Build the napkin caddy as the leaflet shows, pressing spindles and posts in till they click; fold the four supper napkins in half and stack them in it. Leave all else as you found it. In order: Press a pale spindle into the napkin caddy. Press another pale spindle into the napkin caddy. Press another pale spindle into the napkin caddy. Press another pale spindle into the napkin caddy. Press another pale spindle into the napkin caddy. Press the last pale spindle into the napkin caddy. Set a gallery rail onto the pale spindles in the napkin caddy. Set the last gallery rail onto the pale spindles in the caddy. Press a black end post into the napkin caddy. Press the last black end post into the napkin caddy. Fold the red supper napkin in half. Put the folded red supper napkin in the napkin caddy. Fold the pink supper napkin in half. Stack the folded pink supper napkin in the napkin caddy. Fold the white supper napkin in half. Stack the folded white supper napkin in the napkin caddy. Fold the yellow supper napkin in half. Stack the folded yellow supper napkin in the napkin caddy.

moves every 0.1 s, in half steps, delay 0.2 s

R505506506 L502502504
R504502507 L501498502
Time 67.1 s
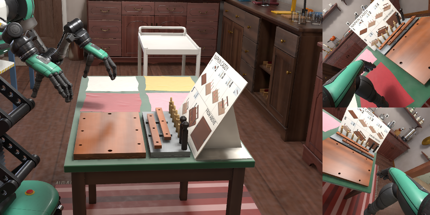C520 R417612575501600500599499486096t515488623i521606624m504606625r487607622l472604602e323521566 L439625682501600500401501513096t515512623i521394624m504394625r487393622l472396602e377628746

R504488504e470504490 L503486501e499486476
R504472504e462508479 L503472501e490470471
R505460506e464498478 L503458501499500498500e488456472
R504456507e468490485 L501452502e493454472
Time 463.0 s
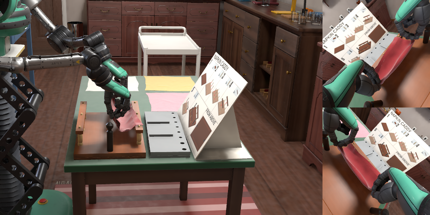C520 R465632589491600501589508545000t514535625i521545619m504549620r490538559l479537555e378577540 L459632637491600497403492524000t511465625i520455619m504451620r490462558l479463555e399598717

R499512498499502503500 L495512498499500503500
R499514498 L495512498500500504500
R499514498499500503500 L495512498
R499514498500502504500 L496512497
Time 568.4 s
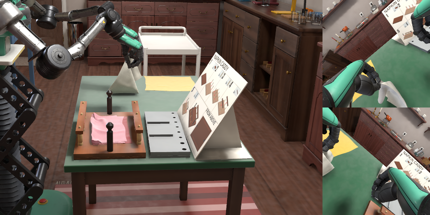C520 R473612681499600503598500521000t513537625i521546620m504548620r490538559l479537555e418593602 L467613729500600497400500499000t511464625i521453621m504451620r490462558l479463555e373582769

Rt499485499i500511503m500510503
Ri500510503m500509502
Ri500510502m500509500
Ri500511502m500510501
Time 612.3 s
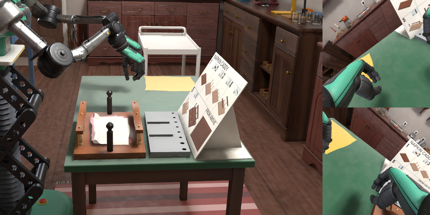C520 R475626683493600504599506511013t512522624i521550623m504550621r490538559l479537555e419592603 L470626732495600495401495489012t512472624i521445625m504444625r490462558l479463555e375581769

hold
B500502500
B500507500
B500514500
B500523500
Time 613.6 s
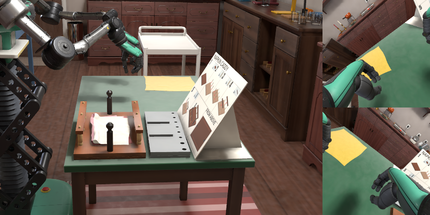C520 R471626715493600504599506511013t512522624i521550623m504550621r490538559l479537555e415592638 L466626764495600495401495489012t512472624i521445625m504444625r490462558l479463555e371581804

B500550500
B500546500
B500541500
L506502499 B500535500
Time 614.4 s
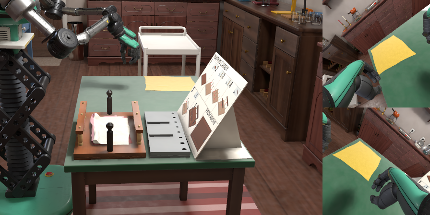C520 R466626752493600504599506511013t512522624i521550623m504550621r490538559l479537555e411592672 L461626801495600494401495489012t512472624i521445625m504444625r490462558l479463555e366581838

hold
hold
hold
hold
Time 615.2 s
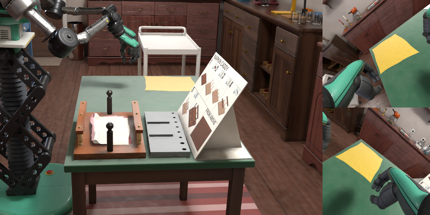C520 R466626753493600504599506512013t512523624i521552624m504551623r490538559l479537555e411592674 L461626803495600495401495489012t512472624i521445625m504444625r490462558l479463555e366581840

Ri500509501m500515505 L505504502
Ri500511501m500516504
Ri500511501m500516503
Ri501511501m500516502
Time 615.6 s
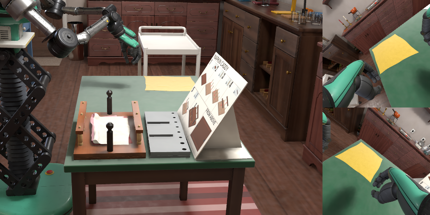C520 R466626753493600504599506512013t514537624i520562625m504568627r490538559l479537555e411592673 L461626802495600495401495489012t512472624i521445625m504444625r490462558l479463555e366581839

Ri501512500m500517501
Ri501509500m500517500
Rm500517499
Ri500502500m500517497
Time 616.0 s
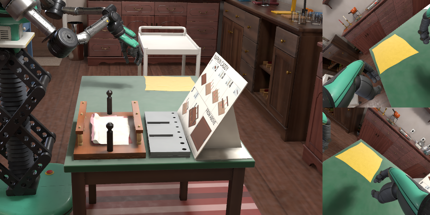C520 R466626753493600504599506512033t514537624i521578625m504591630r490538559l479537555e411592673 L461626802495600495401495489012t512472624i521445625m504444625r490462558l479463555e366581839

Rm500517496 Lt500491501i500493501m500492500
Rm500517495 Li500493500m500492499
Rm500515494 Li500493500m500491501
Rm500513494 Li500493500m500484505
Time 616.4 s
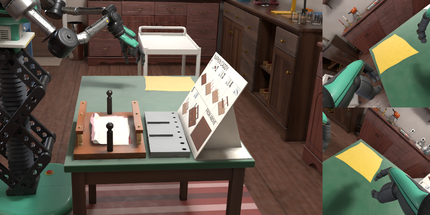C520 R466626753493600504599506512044t514537624i521581625m504611628r490538559l479537555e411592673 L461626802495600495401495489012t511470624i521443625m504443625r490462558l479463555e366581839

Rm500510494 Li500491500m500484504
Li500490500m500484503
Li500489500m500483501
Li500489500m500483500
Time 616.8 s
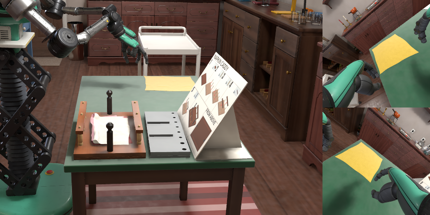C520 R466626753493600504599506512053t514537624i521581625m504629620r490538559l479537555e411592673 L461626802495600495401495489019t512463625i521433625m504425629r490462558l479463555e366581839

Lm500483499
Lm500483498
Lm500483497
Lm500483496
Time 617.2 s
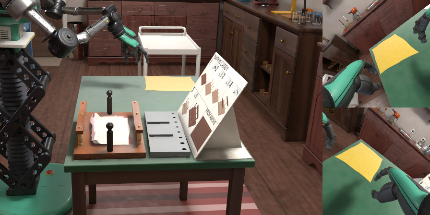C520 R466626753493600504599506512054t514537624i521581625m504632618r490538559l479537555e411592673 L461626802495600495401495489036t512463625i521420625m504404630r490462558l479463555e366581839

Lm500484494
L505506502m500485493
R508510503 L510510502m500487493
R513518503500502500500 L515516503500502500500
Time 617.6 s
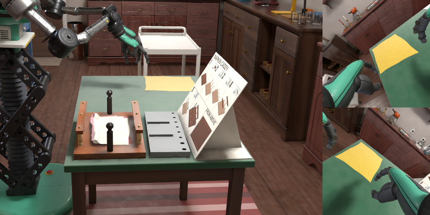C520 R466626753493600504599506512054t514537624i521581625m504632618r490538559l479537555e411592673 L461626802495600495401495489048t512463625i521419625m504382625r490462558l479463555e366581839

R518526504 L522524504
R522530507500502500500 L527532504500502500500
R525536505500502500500 L530536505500502500500
R527540504500502500500 L532538506500502500500
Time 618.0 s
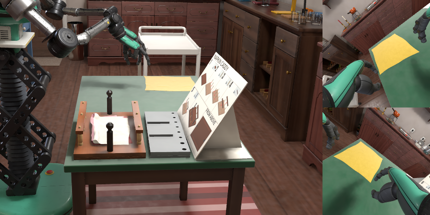C520 R468629753493600504599506511054t514537624i521581625m504632618r490538559l479537555e410593674 L463629802495600495401495490054t511463625i521419625m504369618r490462558l479463555e368582838

R528542506500502500500 L532540506500502500500
R528540506499504498500 L534542505500502500500
R528540506 L534542505502502499500
R528540506500504500500 L532542506501504497500
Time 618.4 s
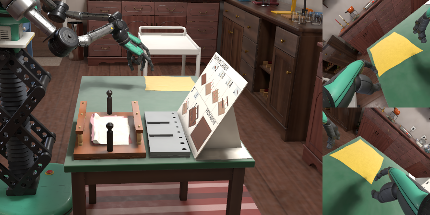C520 R472636754493600504599507509054t514537624i521581625m504632618r490538559l479537555e410592677 L468636803494600495401494492054t512463625i521419625m504369618r490462558l479463555e371585834

R528542506 L532542506
R530542505501502497500 L534542505500502500500
R530542505501502497500 L532542506500502500500
R528542506500504500500 L530542507
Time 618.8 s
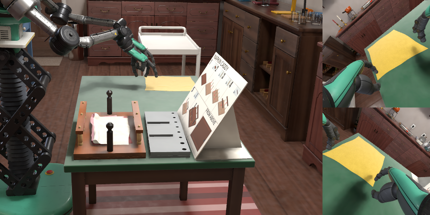C520 R478645755493600504600506506054t514537624i521581625m504632618r490538559l479537555e410591683 L475645804495600495400495494054t512463625i521419625m504369618r490462558l479463555e378588828

R523542506 L525542505
R517540507 L518540504
R512534505 L511534504
R509526504 L508526503502502499500
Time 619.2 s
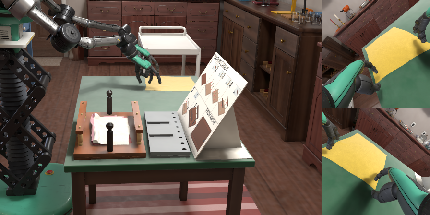C520 R482652755494600504600506504054t514537624i521581625m504632618r490538559l479537555e411590688 L480652804495600495400494495054t512463625i521419625m504369618r490462558l479463555e381589824

R508518503
L506510504500500500500
hold
hold
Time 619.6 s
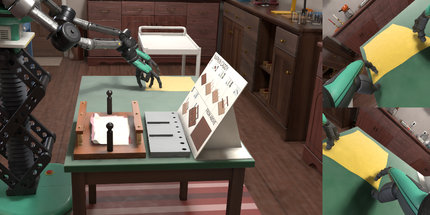C520 R482657755494600504600506504054t514537624i521581625m504632618r490538559l479537555e410590690 L480657805495600496400495496054t512463625i521419625m504369618r490462558l479463555e382590822

hold
hold
hold
R506506504
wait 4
R509510504 L508508503
R509512504 L508510503
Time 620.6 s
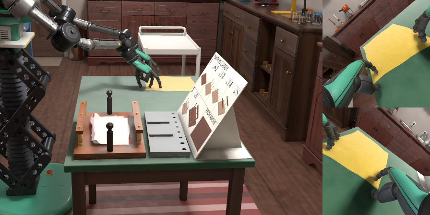C520 R482657755494600504600506504054t514537624i521581625m504632618r490538559l479537555e410590689 L480657805495600496400495496054t512463625i521419625m504369618r490462558l479463555e382590822

L507510501
R509510504 L505510502
R509512504 L506510504
R507512505 L506510504
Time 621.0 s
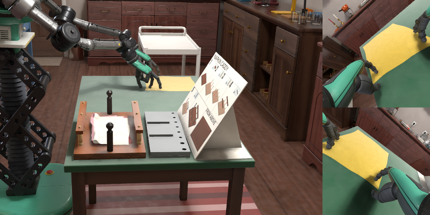C520 R482658755494600504600506504054t514537624i521581625m504632618r490538559l479537555e410590690 L480657805495600496400495496054t512463625i521419625m504369618r490462558l479463555e382590822

R507512505500500500500 L508510503
R507514505 L505512502
R503514505 L502512504
R497514504 L497512504
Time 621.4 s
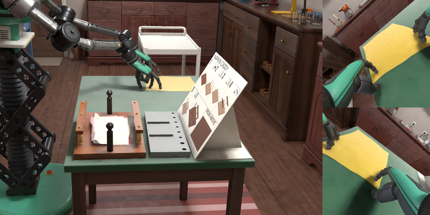C520 R482658755495600505600505504054t514537624i521581625m504632618r490538559l479537555e410590690 L480658805495600496400495496054t512463625i520419625m504369618r490462558l479463555e382590822

R494512501 L494512501
R489512501 L488512499
R485512501 L482512500
R479512499 L478512500
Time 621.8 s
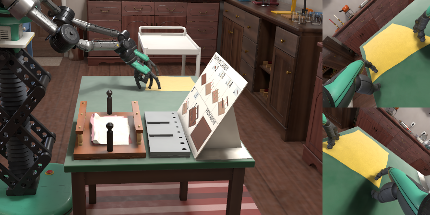C520 R480658755495600505600504504056t514537624i521585625m504632618r490538559l479537555e409591689 L479658804496600496400496496056t512463625i520415625m504369618r490462558l479463555e381590823

R477512498 L473512500
R474512497 L470510499
R472512498 L470512499
R472512498 L472512498
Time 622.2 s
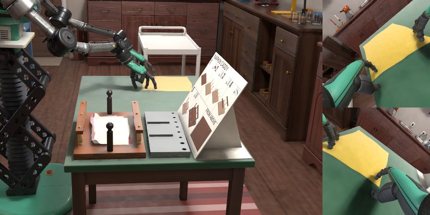C520 R475658755496600505600504504057t514537624i521586625m504632618r490538559l479537555e407594685 L473658804496600496400496496057t512463625i521414625m504369618r490462558l479463555e376591825

R472512498 L470510499
R472512498 L470510499
R472512498 L470512497
R472512498 L470512497
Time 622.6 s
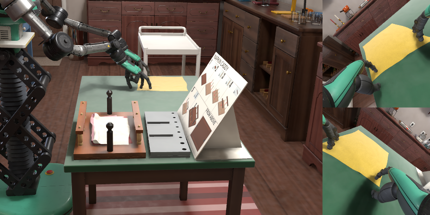C520 R469658754496600505600504504057t514537624i521587625m504632618r490538559l479537555e404598681 L466658803496600496400496496057t512463625i521414625m504369618r490462558l479463555e370591829

R471512497 L470510497
R471512497 L470510499
R471512497 L470510499
R471512497 L470510499
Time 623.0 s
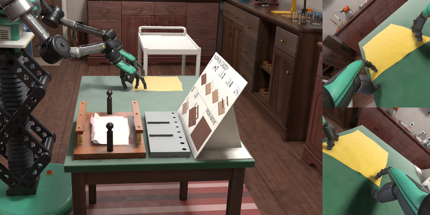C520 R463658753496600505600504504057t514537624i522587625m504632618r490538559l479537555e401600678 L460658802496600496400496496057t512463625i521413625m504369618r490462558l479463555e364591832

R471512497 L470510499
R470512497 L470510497
R470512497 L470510497
R470512497 L470510497
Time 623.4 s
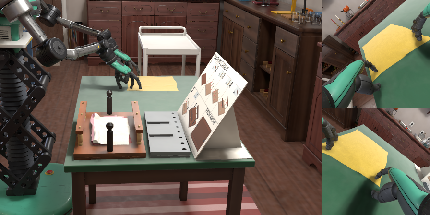C520 R456658752496600505600504504058t514537624i521588625m504632618r490538559l479537555e398603674 L452658802496600496400496496057t512463625i521414625m504369618r490462558l479463555e358590835

R471512497 L470510499
R470512497 L470510499
R470512497 L470510499
R470512497 L470510497
